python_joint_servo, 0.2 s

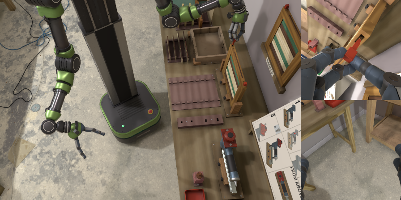R joints 43 6 74 62 -106 7, 516 -347 186, 74 37 -56, 41 -91 -6, 126, tips 0 -75 146, 12 74 147, -12 74 147. L joints 60 15 101 11 -89 -136, 415 602 338, 46 -37 -81, 6 92 -39, 0, tips 0 8 144, 12 -14 147, -12 2 142. Torso joints 841. Base. Camera 1074 -216 1395, -46 18 -87, 48 88 -7
right.servo_j([0.742, 0.096, 1.291, 1.079, -1.856, 0.116])
right.gripper.move(0.126)
right.move_thumb(0.000, -0.075, 0.146)
right.move_index(0.012, 0.074, 0.147)
right.move_middle(-0.012, 0.074, 0.147)
left.servo_j([1.055, 0.269, 1.769, 0.192, -1.552, -2.381])
left.gripper.move(0.000)
left.move_thumb(0.000, 0.008, 0.144)
left.move_index(0.012, -0.014, 0.147)
left.move_middle(-0.012, 0.002, 0.142)
torso.move(0.841)
base.move(0.000, 0.000, 0.000)

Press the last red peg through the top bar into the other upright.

left.servo_j([1.059, 0.273, 1.758, 0.198, -1.554, -2.382])
left.move_thumb(0.000, -0.009, 0.135)
left.move_index(0.012, 0.010, 0.135)
left.move_middle(-0.012, 0.009, 0.138)
